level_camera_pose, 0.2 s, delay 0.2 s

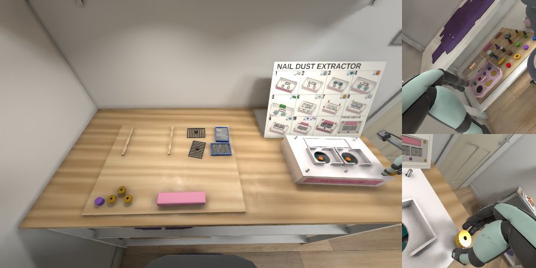R 589 426 220, -1 100 0, 97 1 24, 33, tips 13 17 104, 20 63 105, 5 63 105. L -332 840 -104, 0 100 0, 0 0 -100, 81, tips 13 10 103, 18 -89 104, 3 -89 105. Base. Head 0 38. Camera 1310, 0 75 66, 100 0 0
R647607305499600500597501524033t500500500i500500500m500500500 L417710224500600500500500400081t500500500i500500500m500500500 B500500500 E500500

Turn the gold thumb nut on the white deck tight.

R647607305499600499554501584033t500499500i500499500m500499500
